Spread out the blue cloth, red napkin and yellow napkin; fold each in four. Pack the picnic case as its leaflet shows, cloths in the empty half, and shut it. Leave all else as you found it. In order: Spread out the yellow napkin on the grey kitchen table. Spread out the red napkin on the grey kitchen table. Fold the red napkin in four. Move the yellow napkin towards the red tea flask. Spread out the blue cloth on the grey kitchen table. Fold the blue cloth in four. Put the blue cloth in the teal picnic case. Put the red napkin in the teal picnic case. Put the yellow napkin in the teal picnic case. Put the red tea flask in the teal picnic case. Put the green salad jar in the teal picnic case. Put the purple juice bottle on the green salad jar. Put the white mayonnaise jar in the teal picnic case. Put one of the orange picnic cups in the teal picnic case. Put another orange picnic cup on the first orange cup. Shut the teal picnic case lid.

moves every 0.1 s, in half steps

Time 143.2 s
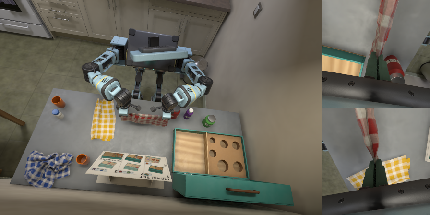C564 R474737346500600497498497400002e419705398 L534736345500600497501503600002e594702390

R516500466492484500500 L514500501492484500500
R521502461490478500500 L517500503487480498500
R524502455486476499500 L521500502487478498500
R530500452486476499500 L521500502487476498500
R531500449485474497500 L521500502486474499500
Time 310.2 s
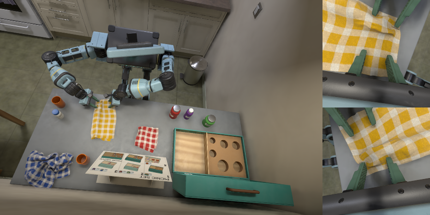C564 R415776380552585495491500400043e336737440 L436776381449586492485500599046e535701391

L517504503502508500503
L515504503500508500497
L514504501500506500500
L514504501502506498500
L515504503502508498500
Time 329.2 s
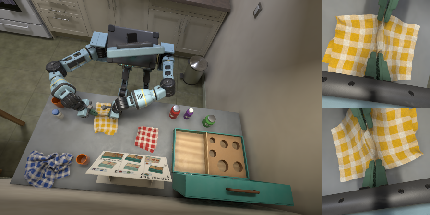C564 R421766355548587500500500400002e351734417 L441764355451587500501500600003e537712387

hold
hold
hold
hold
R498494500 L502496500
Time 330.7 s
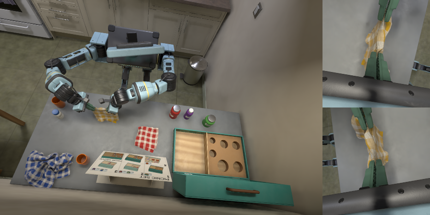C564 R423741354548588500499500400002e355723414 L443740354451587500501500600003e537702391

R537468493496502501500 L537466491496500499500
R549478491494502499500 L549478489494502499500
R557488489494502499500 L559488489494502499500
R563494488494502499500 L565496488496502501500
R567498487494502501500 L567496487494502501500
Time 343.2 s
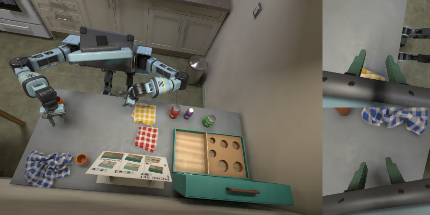C564 R375744325502590456406486467041e319711400 L467744372452588505509500600044e560713404

R444518431497530493500
R445518433497528493500
R443518434497528493500
R442518432497530493500
R444518431497530493500
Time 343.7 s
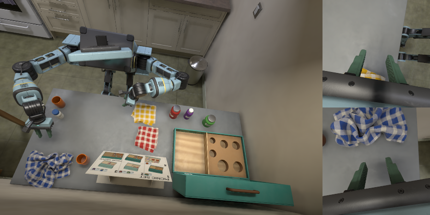C564 R360748306497589454400493494041e322715396 L467744372452588505509500600044e560713404

R445516435497530494500
R448516439497528494500
R453514444497524494500
R463512454497520494500
R473508464497516496500
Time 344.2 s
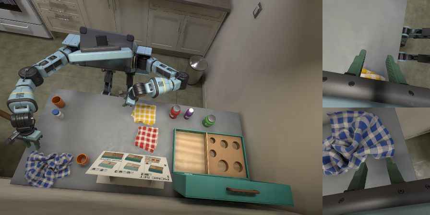C564 R347752291491588454401499517041e330718390 L467745372452588505509500600044e560713404

R481504477498510498500
R487504486500506498500
R495502493
hold
hold
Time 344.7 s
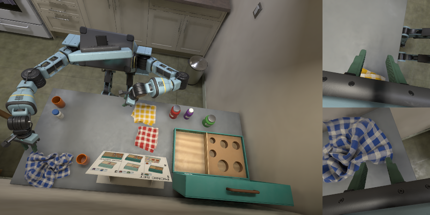C564 R345753289491589454402500521041e334719388 L467744372452588505509500600044e560713404

hold
R498508498
R493518497
R489532496
R487540494
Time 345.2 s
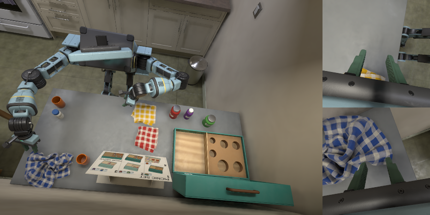C564 R344758288491588454402500521041e334721388 L467744372452588505509500600044e560713404

R487544494502500500500
R487544494
R489544494
R489546494
R493544497
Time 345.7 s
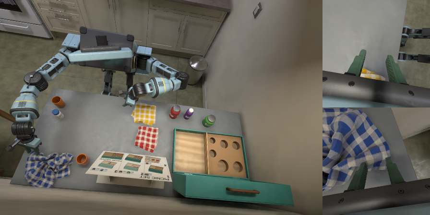C564 R340770286491589455402500521041e334726387 L467744372452588505509500600044e560713404

R498544498
R500536500
R500526500
hold
R500504500
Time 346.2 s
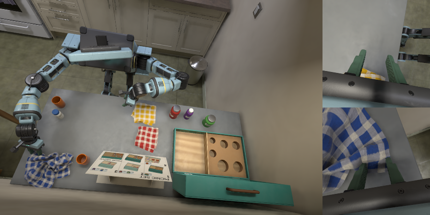C564 R340776286491589455402500521041e333730387 L467744372452588505509500600044e560713404

R500502500502500500497
R500502500502500500509
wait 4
R500504500
hold
R500506500
hold
hold
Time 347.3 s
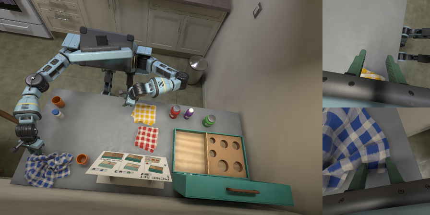C564 R340776286491589455402500521040e334730387 L467744372452588505509500600044e560713404

R500506500500500500494
hold
hold
hold
R498506500502500502494
hold
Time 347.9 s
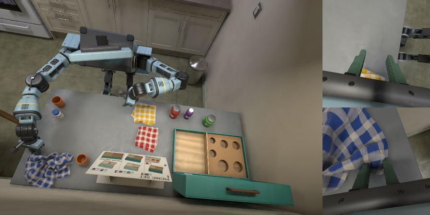C564 R340776286491589455402500521028e333730387 L467744372452588505509500600044e560713404

R498506500500500500500
hold
R498506500500500500494
hold
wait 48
R500506500502500500494
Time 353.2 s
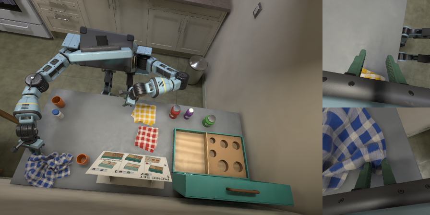C564 R340776286491589455402500521022e333730387 L467744372452588505509500600044e560713404

hold
hold
hold
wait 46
R498506498500500500492
R498506498500500500492
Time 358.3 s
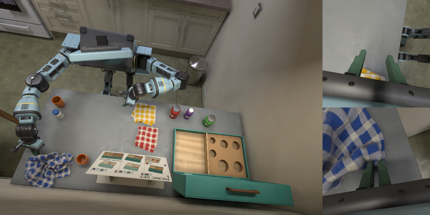C564 R340776286491589455402500521007e333730387 L467744372452588505509500600044e560713404

R500506500500500500495
R500506500
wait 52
R500502500
R502496500
R504486499500498502500
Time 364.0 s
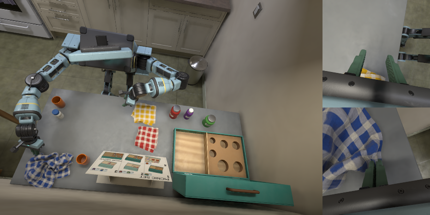C564 R341776286491589455402500520003e333730387 L467745372452588505509500600044e560713404

R504472501498496502500
R507460503498496502500e495474507
R507452503498496502500
R513442502497496505500
R515434503497494505500
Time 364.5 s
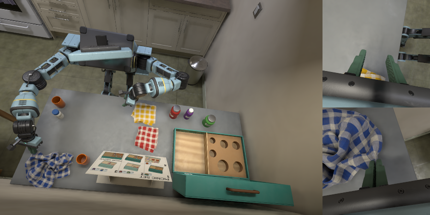C564 R343764287490588453401497517003e333724388 L467745372452588505509500600044e560713404

R515426503495492505500
R517422505495488505500
R519420505492482510500
R523418502486476513500
R523418502485474515500
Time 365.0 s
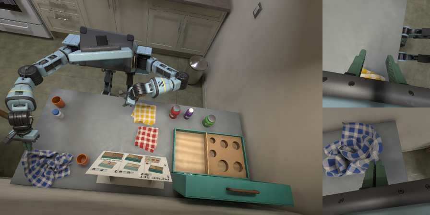C564 R348742288491582444401489501003e331715390 L467744372452588505509500600044e560713404

R521418504487474515500
R523418504487472515500
R525418503484472513500
R525420503484472513500
R523420504485474515500
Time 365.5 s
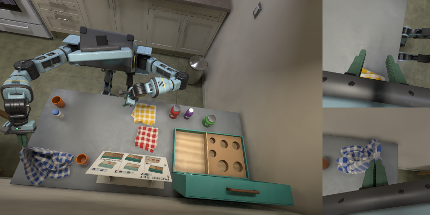C564 R354720289496573431406475479003e329708394 L467744372452588505509500600044e560713404

R525420505485474515500
R528422509487472515500
R529422511487472515500e501470514
R529424513485474515500e501468514
R530426517485474515500 L498498498500498502500
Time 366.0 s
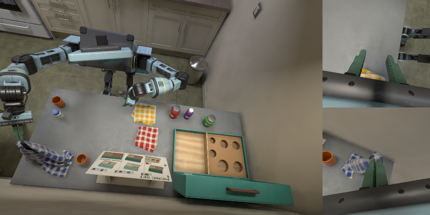C564 R362700292504563422418457462003e329700397 L467745372452588505509500600044e560713404

R530428519485472515500 L496494499499498504500
R530426521485472515500 L493488495498494511500
R532430520485474515500 L491484494497492515500
R534428520485474515500e507490503 L486482492497490519500
R532432520487474515500e512492498 L484478491496488521500
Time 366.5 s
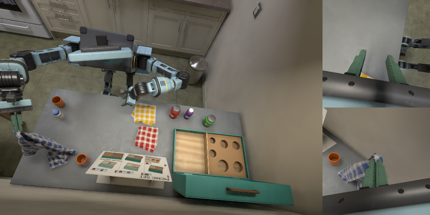C564 R370680298516552416437440451003e330695399 L464741371441581499502502600044e562715406

R533438524487474515500 L484476489496486523500
R540442531485474515500 L482474489496486523500
R546452536487474515500e501492504 L482474489496488523500
R549464542490476512500e500500498 L484474489497488525500
R554478547492480512500e499504496 L484474489497488525500
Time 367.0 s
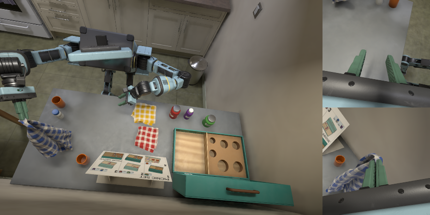C564 R382667307529546416457428446003e331693400 L459734367426566489489505599044e565717409

R557486554492480512500e497512494 L486474488496488523497
R560490558492480510500 L484474489496486523497
R560490558494480509500 L486474488496486523500
R560492560494480511500 L486474490496488523500
R562492559492478512500 L486474488496488523500
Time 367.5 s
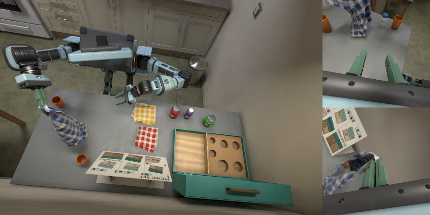C564 R398665323539543419476420445003e330694400 L455727365415548478477504597041e567720412

R559492554494480509500e509504492 L486474488494486523500
R552492549493482507500e515506485 L486474488496486523500
R545496544495484507500 L488474488496488523500
R538496538495488507500 L486474488496488523500
R532496531497490507500 L488476490496488521500
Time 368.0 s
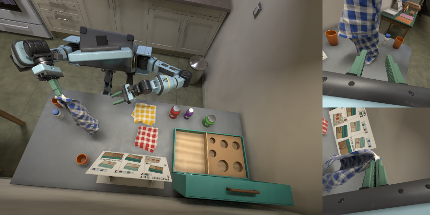C564 R410663335547542423489416447003e332694399 L452720361411529466465502594041e568721414

R525496524497492505500 L491480494497490517500
R515496515498494502500 L493486497498494513500
R508498509 L495490497500496508500
R505500503500498500500
R502500502 L500500500
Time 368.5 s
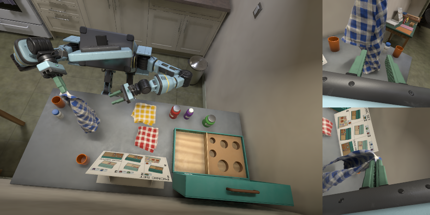C564 R414663338550542424493415448003e333693399 L450717361410521461460499592041e568720414

hold
hold
hold
hold
hold
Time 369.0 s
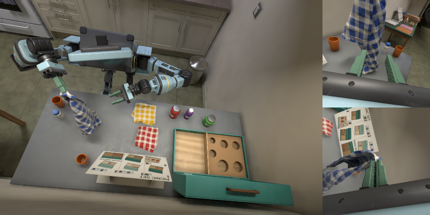C564 R414663338550542424493415448003e333693398 L450717361410521461461499592041e569720414

hold
hold
hold
hold
hold
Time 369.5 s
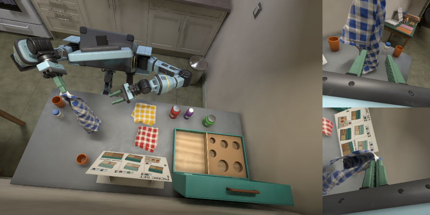C564 R414663338550542424493415448003e333693398 L450717361410521461460499592041e569720414

hold
hold
hold
hold
hold
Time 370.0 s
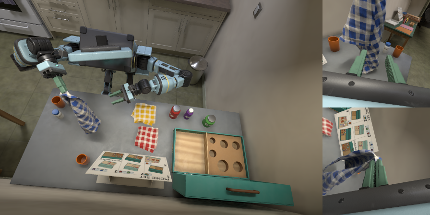C564 R414663338550542424493415448003e333693398 L450717361410521461460499592041e569720414

hold
hold
hold
hold
hold
hold
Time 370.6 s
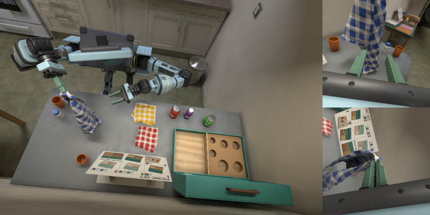C564 R414663338550542424493415448003e333693398 L450717361410521461461500592041e569720414

hold
hold
hold
hold
hold
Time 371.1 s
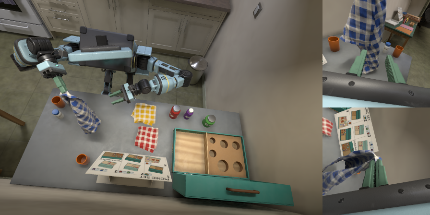C564 R414663338550542424493415448003e333693398 L450717361410521461461499592041e569720414

hold
hold
hold
hold
hold
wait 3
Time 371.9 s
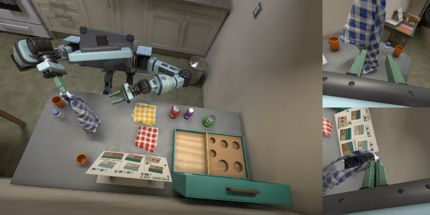C564 R414663338550542424493415448003e333693398 L450717361410521461461500592041e569720414

hold
hold
hold
hold
hold
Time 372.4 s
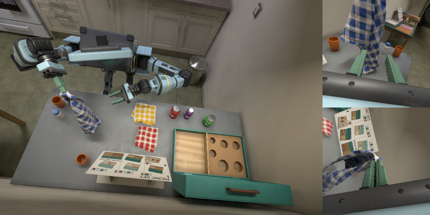C564 R414663338550542424493415448003e333693398 L450717361410521461461500592041e569720414

hold
hold
hold
hold
hold
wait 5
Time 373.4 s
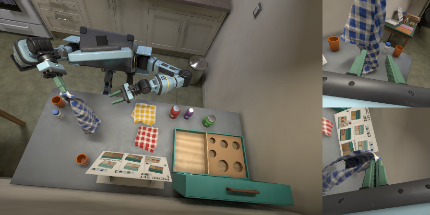C564 R414663338550542424493415448003e333693398 L450717361410521461461500592041e569720414

hold
hold
hold
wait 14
R500500498 L498500498
R497500496500502500500 L498500498500500500497
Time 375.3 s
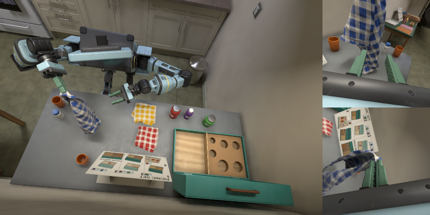C564 R414663338550542424493415448003e333693398 L450717361410521461461500592041e568720414

R495500495500506500500 L495502497500498500500
R493500495500508500500 L491502494
R490500492498510500500 L486502492500496498500
R488500488500514500500e507500497 L486504490500494498500
R485500487500516500500e513502491 L484504489502494498500
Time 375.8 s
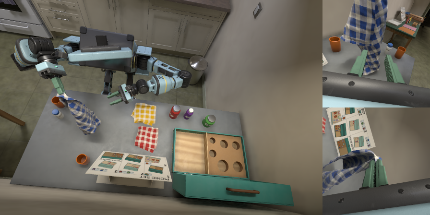C564 R411663336542542420488415449003e334692399 L447718359412522458457500590038e567718411

R485500485500518500500e513502491 L481506487504494497497
R483500483500518500500 L479506486502492498500
R481500485500518500500 L479506486502492498500
R481500485500520502500e511496496 L477506486502492498500e477488478
R483500483500520502500e518504488 L479506484502492498500
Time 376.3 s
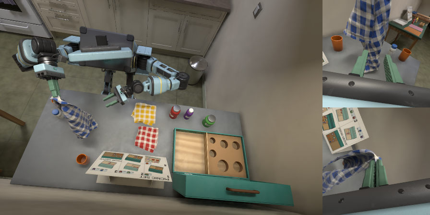C564 R406663332527542414480415452003e337692397 L441719355415525453451499587035e562716405

R483502483500520500500e517502491 L479504484502492498500
R483500483500520500500 L479506486502492498500
R481498487500520500500 L477506488502492498500
R484498489498520500500 L479504486502492498500
R484500489498520500500 L479504486502492498500
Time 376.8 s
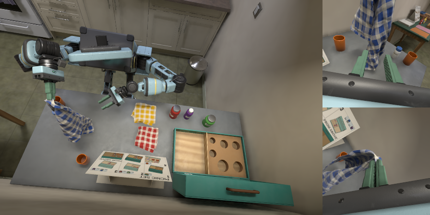C564 R402663328511542410471415457003e340691396 L436721351420527447445499583035e555715398

R486500490500520500500 L479506486502492498497
R487500494500520500500 L479506486502492498497
R489500496500518500500 L477504486502492498500
R489500496500518500500 L477504486502492498500
R489500498500520500500 L479506486502492498500e474490481
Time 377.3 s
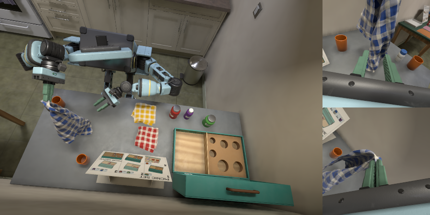C564 R398663326495542410464415462003e344688397 L430722347424530442439499579032e548714391

R489500498500520500500 L479506486502492498500
R492498500500520500500 L479506486502492498500
R489500498500520500500 L479506486502492498500
R489500498500520500500 L479504486502492498500
R490500500500518500500 L477506486502492498500
